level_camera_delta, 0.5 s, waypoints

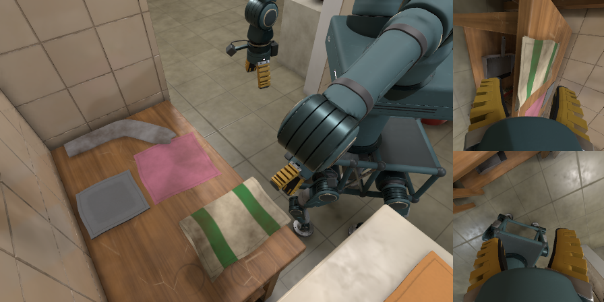R 83 497 740, 0 100 0, -33 0 94, 71. L 134 637 408, -67 57 -47, -47 -82 -32, 71. Camera 1231, -2 76 65, 100 3 0

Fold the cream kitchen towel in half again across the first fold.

R500500500500500500499 L481535502500500500499
